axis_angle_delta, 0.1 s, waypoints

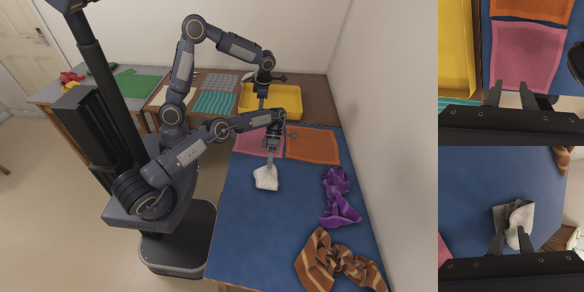R 499 99 850, -6 -68 -73, -6 -73 69, 25. L 451 369 980, 0 0 -100, -7 -100 0, 33. Base. Camera 387 -501 1589, -13 68 -72, 99 13 -5

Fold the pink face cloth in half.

right position: 0.0 0.2 1.9; rotation: 0.99 -0.12 -0.05 8.7; gripper: 3.5
left position: 0.0 -0.1 0.0
base: -0.1 0.0 0.0
